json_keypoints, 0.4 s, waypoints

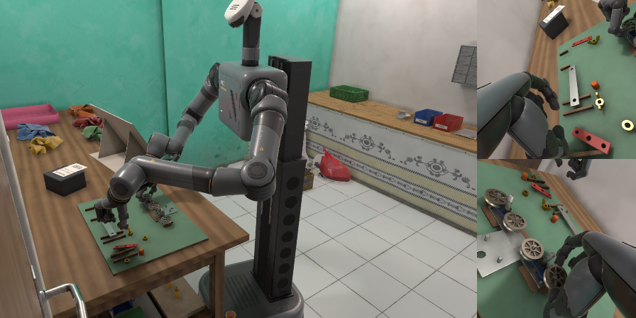R 448 -43 817, 1 0 -100, 78 62 0, 19, tips 16 22 108, 26 70 108, 6 44 64, -13 42 57. L 572 201 877, 0 0 -100, -55 83 0, 13, tips 18 -26 108, 26 -66 109, 6 -44 75, -13 -40 67. Base. Camera 569 1180 1511, -35 -85 -40, -93 37 3
{"right": {"points": [446.8, -43.1, 937.5, 432.4, -55.2, 817.4, 462.6, -31.1, 817.6], "thumb": [16.4, 21.9, 107.6], "index": [26.1, 69.7, 108.3], "middle": [5.6, 44.4, 64.0], "ring": [-13.5, 41.9, 57.0]}, "left": {"points": [572.0, 200.7, 997.2, 562.9, 214.8, 877.2, 581.1, 187.5, 877.1], "thumb": [17.6, -25.8, 107.5], "index": [25.7, -66.3, 108.8], "middle": [5.6, -44.0, 75.2], "ring": [-13.1, -39.9, 66.8]}, "base": [0.0, 0.0, 0.000]}

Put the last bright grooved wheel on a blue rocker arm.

{"right": {"points": [447.0, -43.1, 928.6, 438.2, -50.7, 808.6, 457.2, -35.6, 808.7], "thumb": [18.4, 26.9, 106.6], "index": [25.1, 63.7, 107.3], "middle": [5.6, 45.4, 63.1], "ring": [-13.5, 42.9, 56.0]}, "left": {"points": [572.0, 200.8, 997.1, 562.9, 214.9, 877.2, 581.0, 187.5, 877.1], "thumb": [17.4, -25.3, 108.0], "index": [25.6, -66.2, 108.7], "middle": [5.6, -44.1, 75.3], "ring": [-13.2, -39.8, 66.7]}}
